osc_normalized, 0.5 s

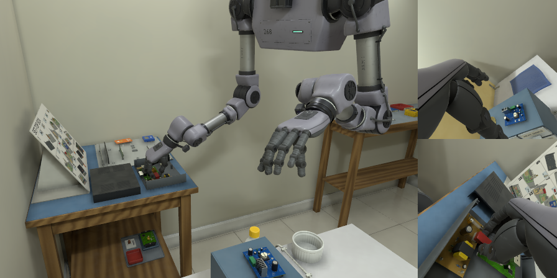R 412 -310 23, -4 -19 -98, 97 -23 1, 9, tips 14 35 124, 21 59 125, 5 59 125, -12 42 56, -28 40 51. L 438 314 294, 35 14 -93, -94 10 -34, 96, tips 15 12 123, 26 -105 124, 5 -106 125, -16 -106 122, -40 -102 103. Base. Camera 915 654 566, -59 -73 -34, -78 62 1

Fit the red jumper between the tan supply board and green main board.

[-0.060, 0.007, -0.087, 0.000, 0.000, 0.000, 1.00, 0.000, 0.000, 0.000, 0.000, 0.000, 0.000, 0.000, 0.000, 0.000, 0.000, 0.000, 0.000, 0.000, 0.000, 0.000, 0.000, 0.000, 0.000, 0.000, 0.000, 0.000, -1.00, 0.000, 0.000, 0.000, 0.000, 0.000, 0.000, 0.000, 0.000, 0.000, 0.000, 0.000, 0.000, 0.000, 0.000, 0.000, 0.000, 0.000, 0.000]
